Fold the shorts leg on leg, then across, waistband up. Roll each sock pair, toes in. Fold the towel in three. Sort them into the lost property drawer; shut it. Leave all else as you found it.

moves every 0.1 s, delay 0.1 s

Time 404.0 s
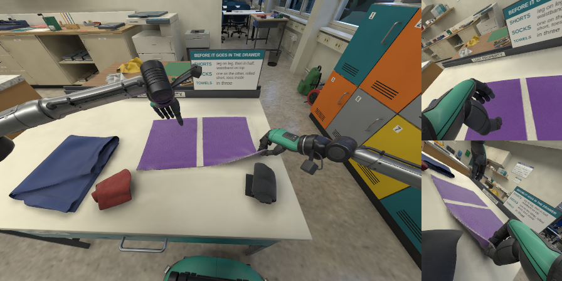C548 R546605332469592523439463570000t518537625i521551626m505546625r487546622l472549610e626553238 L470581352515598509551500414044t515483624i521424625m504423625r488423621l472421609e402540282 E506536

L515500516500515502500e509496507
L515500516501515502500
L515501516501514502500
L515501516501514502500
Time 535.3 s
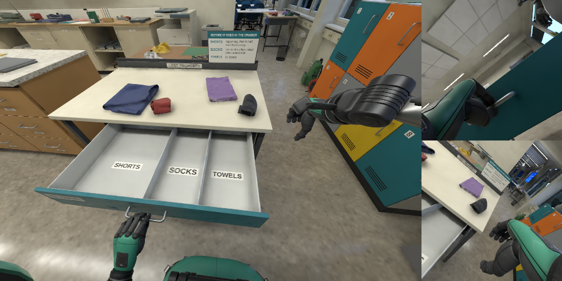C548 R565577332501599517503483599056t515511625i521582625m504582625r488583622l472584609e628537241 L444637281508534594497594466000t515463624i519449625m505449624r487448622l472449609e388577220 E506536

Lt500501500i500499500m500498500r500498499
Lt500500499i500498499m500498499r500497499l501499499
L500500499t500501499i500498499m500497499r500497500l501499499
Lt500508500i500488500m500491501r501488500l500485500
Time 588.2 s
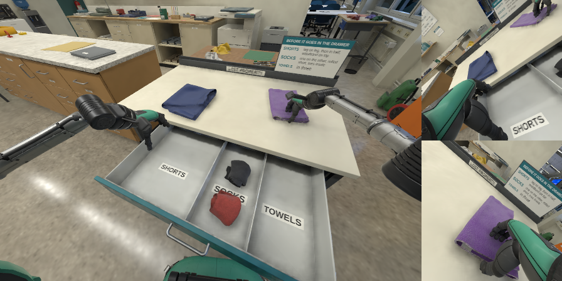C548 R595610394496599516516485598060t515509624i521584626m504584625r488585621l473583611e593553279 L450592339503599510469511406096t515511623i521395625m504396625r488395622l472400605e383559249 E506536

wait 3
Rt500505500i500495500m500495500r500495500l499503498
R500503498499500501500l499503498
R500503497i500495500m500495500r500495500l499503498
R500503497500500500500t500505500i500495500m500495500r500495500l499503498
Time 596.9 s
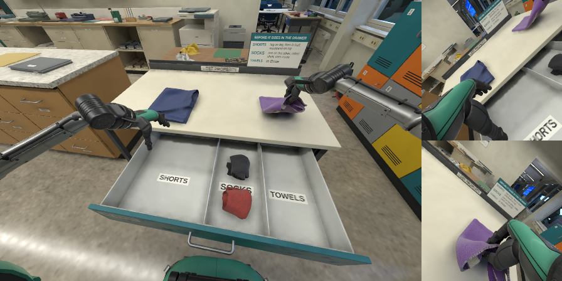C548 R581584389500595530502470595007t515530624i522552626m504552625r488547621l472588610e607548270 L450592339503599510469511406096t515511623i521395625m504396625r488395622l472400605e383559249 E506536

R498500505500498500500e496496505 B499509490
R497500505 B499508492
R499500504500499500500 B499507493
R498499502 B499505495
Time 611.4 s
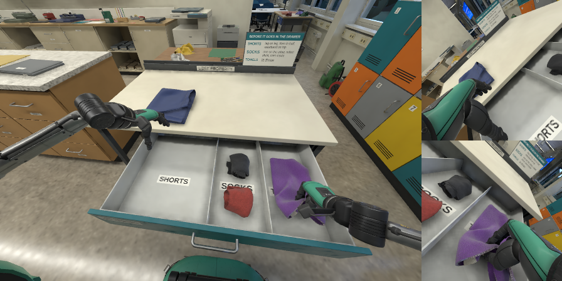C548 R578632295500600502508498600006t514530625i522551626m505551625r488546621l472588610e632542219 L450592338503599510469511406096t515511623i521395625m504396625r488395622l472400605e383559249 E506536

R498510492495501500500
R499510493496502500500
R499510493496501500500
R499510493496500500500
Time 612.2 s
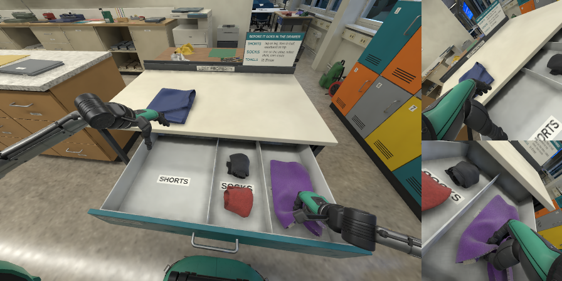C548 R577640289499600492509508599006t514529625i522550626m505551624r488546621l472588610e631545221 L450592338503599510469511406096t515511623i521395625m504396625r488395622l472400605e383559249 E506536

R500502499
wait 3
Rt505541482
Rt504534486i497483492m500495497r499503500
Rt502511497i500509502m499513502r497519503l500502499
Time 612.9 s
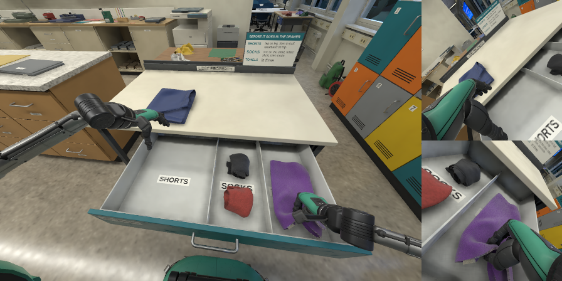C548 R577641289500600491509509599007t514529625i522550626m505551624r488546621l472588610e631545221 L450592338503599510469511406096t515511623i521395625m504396625r488395622l472400605e383559249 E506536

R500499499499500500500t501485500i499530501m499528502r497533503
R499499499498500500500t501477500i500533500m500530501r499532501l501501500
R500499499498500500500t500472499i498525497m500522499l501503499
R500499499497500501500t500487499i499513498m500512499r502507499l501501500
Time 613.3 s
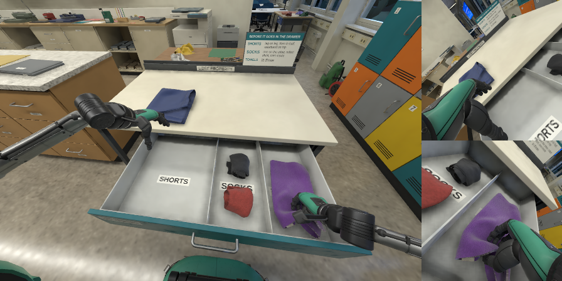C548 R577641288499599489509511599052t515513625i522580627m504580626r486579623l472588610e631545221 L450592338503599510469511406096t515511623i521395625m504396625r488395622l472400605e383559249 E506536

Ri499505499m500505499r502506499l501501500
R500499499497500500500t500501500r501505499
R500499499497500500500
R499499499497500501500l500501500
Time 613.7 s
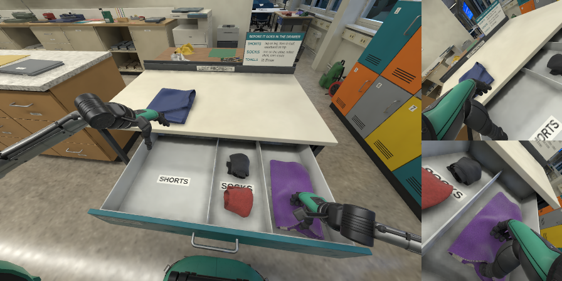C548 R577641288499599485509515598067t515506624i521588625m504588625r487587622l473589609e631545222 L450592338503599510469511406096t515511623i521395625m504396625r488395622l472400605e383559249 E506536

R499499499498500501500
R500499499498500500500
R500499499497500500500
R500499499
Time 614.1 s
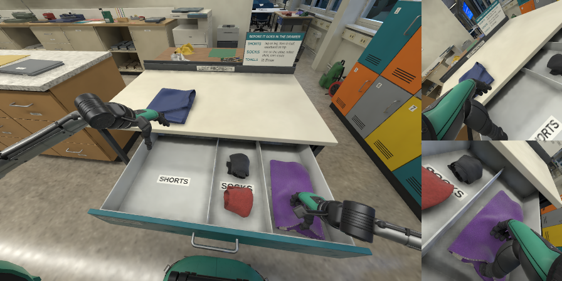C548 R577640287499598482509518598067t515506624i521588625m504588625r487588622l473589609e631545222 L450592338503599510469511406096t515511623i521395625m504396625r488395622l472400605e383559249 E506536

R500498499498500500500
R500499499497500500500
R500499499497500501500
hold
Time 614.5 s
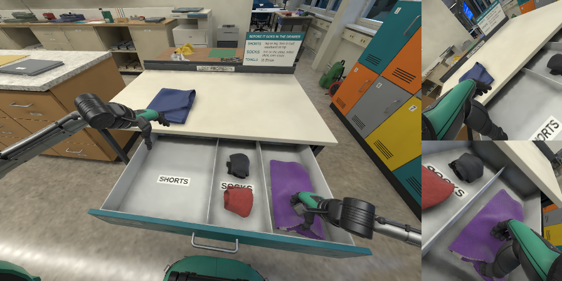C548 R577640287498598479509521597067t515506624i521588625m504588625r487588622l473589609e631545222 L450592338503599510469511406096t515511623i521395625m504396625r488395622l472400605e383559249 E506536

R500499499499500500500
R500499499499500500500
hold
hold
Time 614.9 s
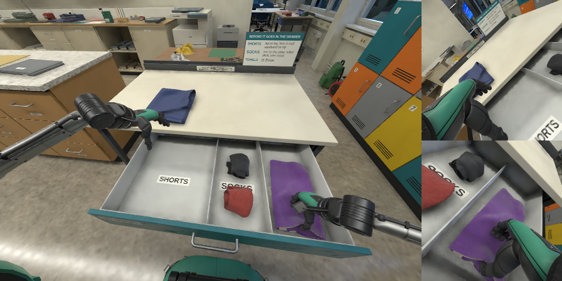C548 R577640286498597476509524597067t515506624i521588625m504588625r487588622l473589609e631545222 L450592338503599510469511406096t515511623i521395625m504396625r488395622l472400605e383559249 E506536

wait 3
R500496499499500500500
R500492497
R500486497499500500500
R500481498499500500500
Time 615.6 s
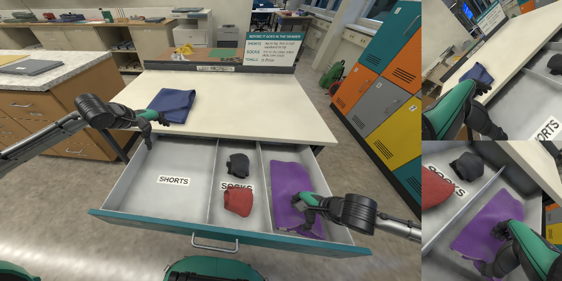C548 R577638286498597475509525596067t515506624i521588625m504588625r487588622l473589609e631544221 L450592338503599510469511406096t515511623i521395625m504396625r488395622l472400605e383559249 E506536

R500475501500500500500
R499473502502500500500
R499472503504500499500
R498473505504501499500
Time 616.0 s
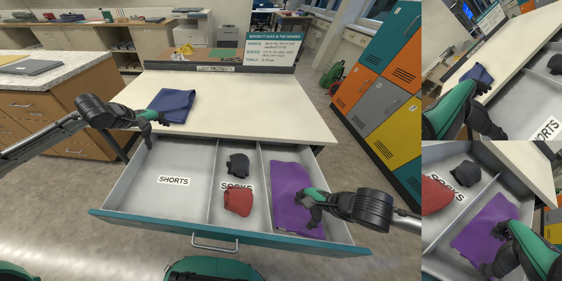C548 R577629286498597476509524597067t515506624i521588625m504588625r487588622l473589609e632540218 L450592338503599510469511406096t515511623i521395625m504396625r488395622l472400605e383559249 E506536

R497475508504501499500
R498477510505502499500
R497477514506502499500
R496478516506503499500
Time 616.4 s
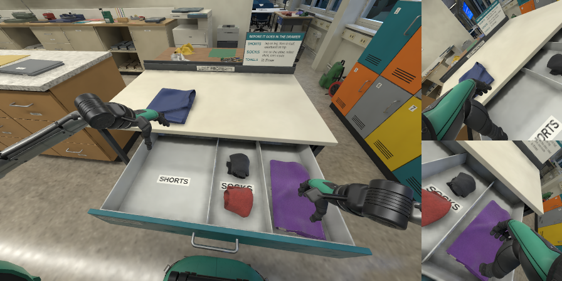C548 R576617290499599484512516598067t515506624i521588625m504588625r487588622l473589609e632537216 L450592338503599510469511406096t515511623i521395625m504396625r488395622l472400605e383559249 E506536

R495478519506502500500
R495479520505502499500
R495480522505502499500
R494482523506503499500
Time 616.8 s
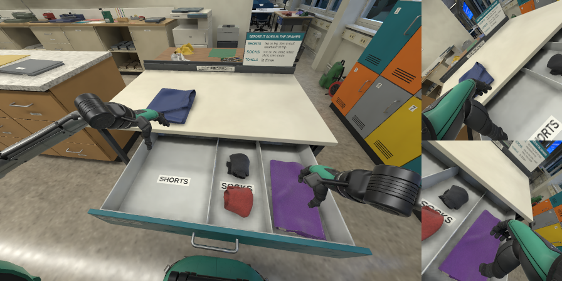C548 R574608298499600492515508599067t515506624i521588625m504588625r487588622l473589609e632539220 L450592338503599510469511406096t515511623i521395625m504396625r488395622l472400605e383559249 E506536

R494483522506503499500e499504517
R494483522506503499500
R494484521505502499500
R492487521504503499500
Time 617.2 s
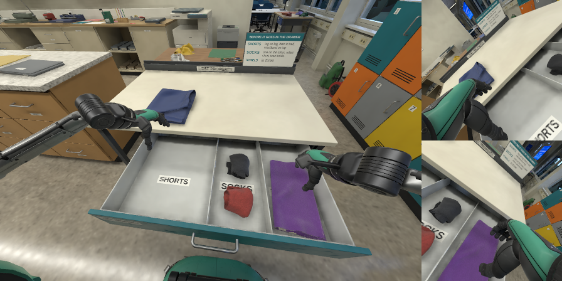C548 R571602308500600500519500598067t515506624i521588625m504588625r487588622l473589609e631541228 L450592339503599510469511406096t515511623i521395625m504396625r488395622l472400605e383559249 E506536

R492487522503503499500
R491487522503503499500
R491487522504503499500
R490488523504503499500
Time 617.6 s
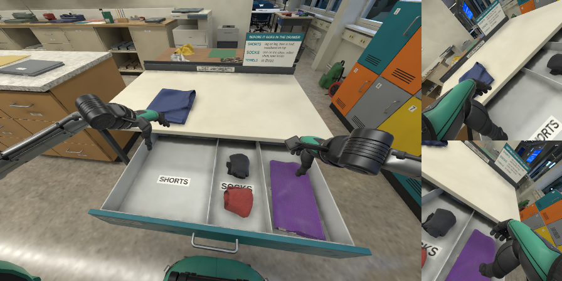C548 R567596316501600505523495597067t515506624i521588625m504588625r487588622l473589609e628545237 L450592339503599510469511406096t515511623i521395625m504396625r488395622l472400605e383559249 E506536

R489488524504503499500
R489490524504503499500e490503526
R490492521504503499500
R491493519503503499500
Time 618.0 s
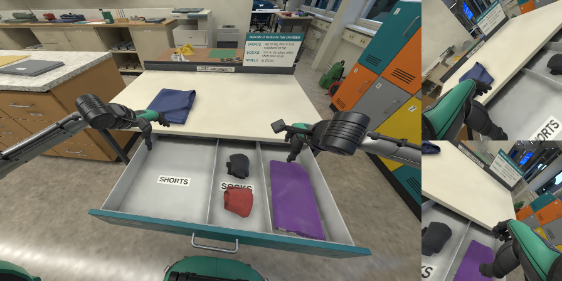C548 R563592325503600509527490596067t515506624i521588625m504588625r487588622l473589609e625546245 L450592339503599510469511406096t515511623i521395625m504396625r488395622l472400605e383559249 E506536

R493495514502502499500
R494496510502501499500
R497498505
hold
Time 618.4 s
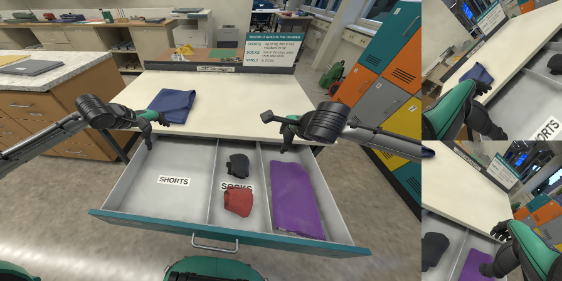C548 R560590332504599513530486595067t515506624i521588625m504588625r487588622l473589609e621547253 L450592339503599510469511406096t515511623i521395625m504396625r488395622l472400605e383559249 E506536

hold
hold
R495500501500501500500t500503500i500499500r500498500l500499500 L500499503500501500500t500491501i500508501m500506500r500505500l500506503
R488499502500502500500t500509500i500496500m500498500 L500499506500503499500t500485501i500514501m500511500r500511500l500511504
R479499503501503501500t500503500i500499500m500499500 L501499510500505499500t500486500i500513500m500512500r500511500l500510504
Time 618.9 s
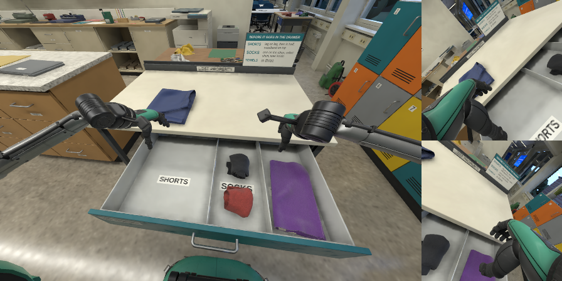C548 R558590332505599513531486594063t515509624i521586625m504587625r487587622l473586610e620548255 L450592340504599510467511406084t515502625i521404626m504402625r488401622l472406608e384560250 E506536

R472499504502503501500t500499500i500499500m500498500l499500500 L501499513500507498500t500490500i500510500m500512500r500511500l500503501
R465500504502504500500l499500500 L502498516501509498500i500502500m500503500r500508500l500501500
R461499505502504500500l500500499e472506532 L502497518501510497500t501482499i500509500m500506500r500506500l500502500
R459499505502505501500l499505498e469505532 L501498519501510497500t500499500i500502500m500503500r500502500
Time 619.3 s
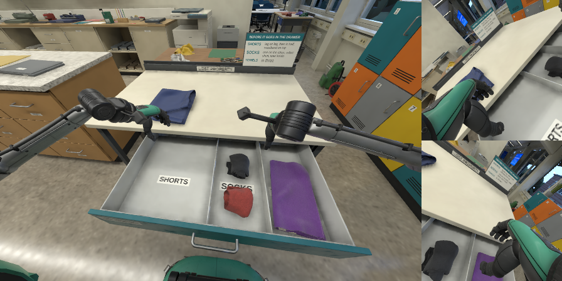C548 R544590334504599515536484592062t515509624i521586625m504586625r487586622l474582611e611551266 L451591346508599510456512411061t515489624i521414626m504411625r488413622l473412609e386562253 E506536

R459498505502505501500l499506498e467505530 L501498520501510497500t500491500i500505500m500505500r500501500
R459500505502505501500e464506528 L502498520501511498500t500507500i500498500m500501500
R460499506502505500500 L502497520501511498500
R460499505502505500500l500500499 L501497519501510498500
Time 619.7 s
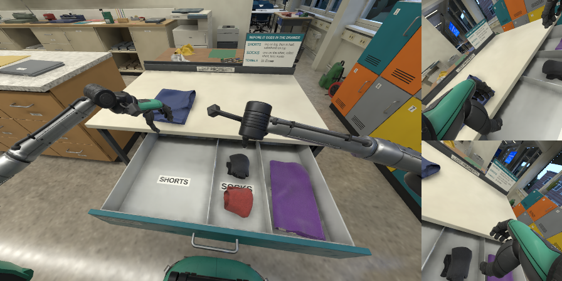C548 R527590336504598518543482589062t515509624i521585625m504586625r487586622l473584611e596554277 L451591354513599509443514419058t515489624i521416626m504415625r488414622l472413609e391565260 E506536

R459498505502504501500l499504499 L501498519501510497500
R459499505502504501500 L501497520501510497500
R460499505502505501500e459500517 L502498520501510498500
R460499505502505501500l500501499e458498514 L502498519501510498500
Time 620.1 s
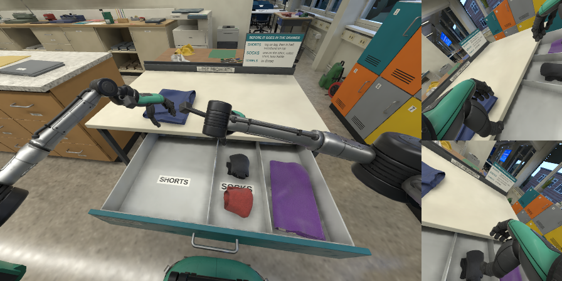C548 R510589338504598520549481585062t515509624i521585625m504586625r487586622l473586610e579555284 L452590363518598507432518428061t515491624i521415626m504415625r488414622l472413609e397567267 E506536

R459499505502505501500l500501499e457499511 L502498519500510498500
R459498505502505501500l500500499e456499508 L501496520501510498500
R460499504502505501500l500500499e456499505 L502498519501510498500
R464498505503504501500l499504499e460494503 L501497518501509498500
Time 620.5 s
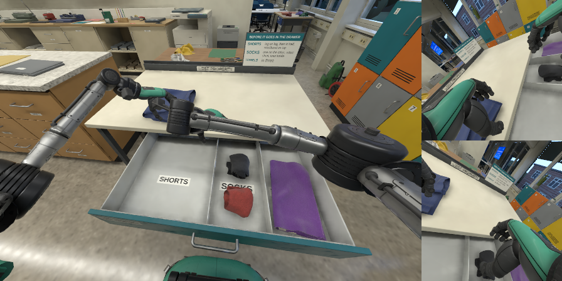C548 R494588339505598522556479581062t515509624i521585625m504586625r487586622l474582611e560554287 L453589370522597505423520439061t515491624i521415626m504415625r488414622l472413609e406565276 E506536

R468499504502503501500e466487502 L501497515501508498500
R476499503502502500500e474486502 L501498511501506498500
R483499501501502500500l500500499e482490501 L501499508500504499500
R492499501l500500499e491495501 L501499504
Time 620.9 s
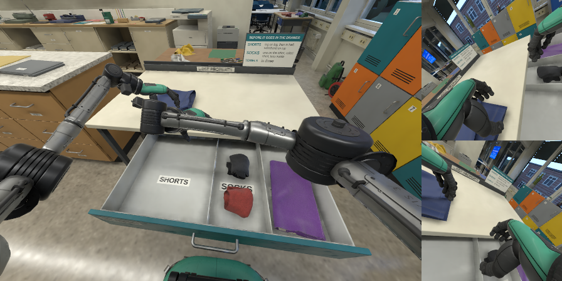C548 R483588340506597524559478578062t515509624i521585625m504586625r487586622l473584611e549550288 L453588376525597503418523447061t515491624i521415626m504415625r488414622l472413609e412562283 E506536

Rl500500499
Rl499506498
hold
R500500499
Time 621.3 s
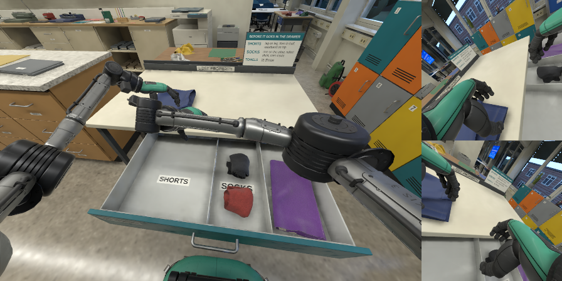C548 R482588341505597524559478578062t515509624i521585625m504586625r487586622l474584611e548549288 L453588376525597503418523447061t515491624i521415626m504415625r488414622l472413609e413562283 E506536

B500502499
Rl499500500 B499507498
B498512497
Rl499504499 B497516496
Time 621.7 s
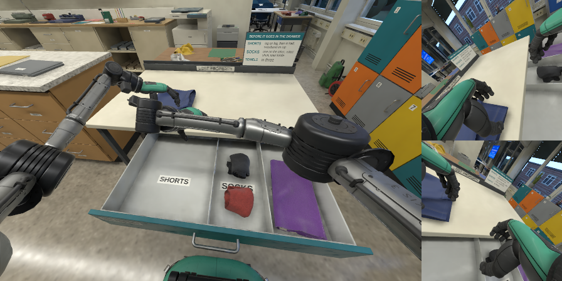C548 R482588340505597524559478578062t515509624i521585625m504586625r487586622l473582611e547549288 L453588376524597503418522447061t515491624i521415626m504415625r488414622l472413609e412562283 E506536

Rl499506498 B497521494
B496526493
Rl500500499 B496531492
B495535490
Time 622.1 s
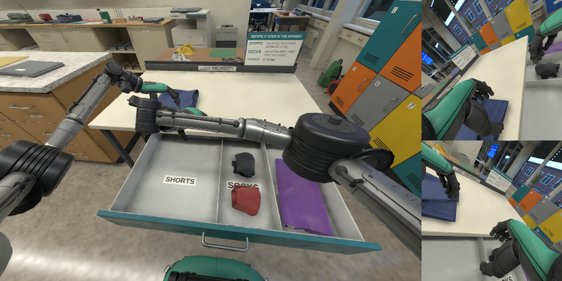C548 R482588340505597524559478578062t515509624i521585625m504586625r487586622l473584611e547549288 L453588376525597503418522447061t515491624i521415626m504415625r488414622l472413609e412562283 E506536

Rl499504499 B494539489
B494542488
B494546488
Rl500501499 B493549486
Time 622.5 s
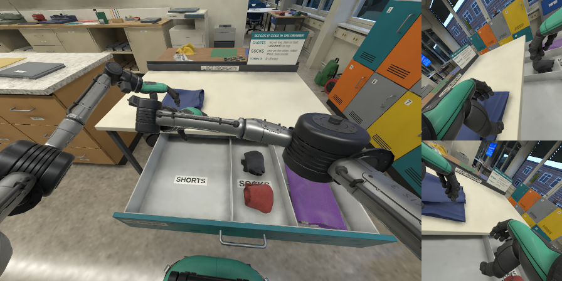C548 R482588340505597524559478578062t515509624i521585625m504586625r487586622l473586610e547549288 L453588376525597503418522447061t515491624i521415626m504415625r488414622l472413609e412562283 E506536

B492552486
B492555485
Rl499505498 B492557484
B492559483
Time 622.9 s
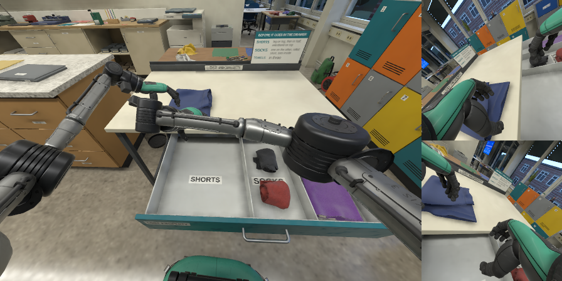C548 R482588340505597524559478578062t515509624i521585625m504586625r487586622l474583611e548549288 L453588376525597503418523447061t515491624i521415626m504415625r488414622l472413609e412562283 E506536

B492560484
B492562483
Rl500500499 B491562483
B491562483
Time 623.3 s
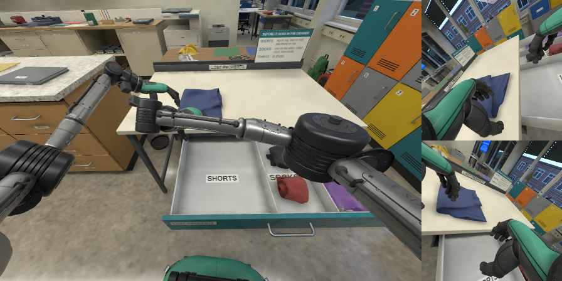C548 R482588340505597524559478578062t515509624i521585625m504586625r487586622l474584611e550549288 L453588376525597503418522447061t515491624i521415626m504415625r488414622l472413609e415562282 E506536

Rl499504499 B491562483
B492562483
B492561483
Rl500500499 B492559484
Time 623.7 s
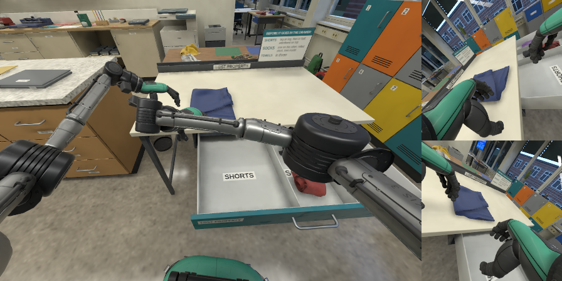C548 R482588340505597524559478578062t515509624i521585625m504586625r487586622l473585610e548549288 L453588376525597503418523447061t515491624i521415626m504415625r488414622l472413609e413562283 E506536

Rl500500499 B492557484
Rl500500499 B492555485
Rl499506498 B492553485
B493550486
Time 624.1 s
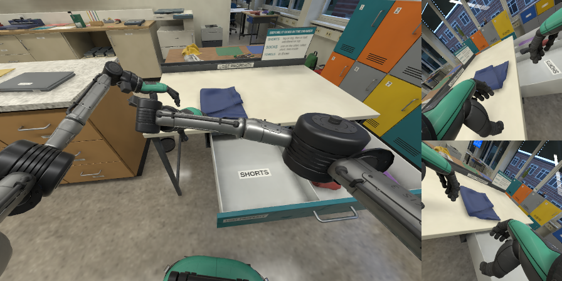C548 R482588340505597524559478578062t515509624i521585625m504586625r487586622l474581611e550549288 L453588376525597503418523447061t515491624i521415626m504415625r488414622l472413609e415562283 E506536

B493547487
B494543489
B494539489
Rl499500500 B495535490
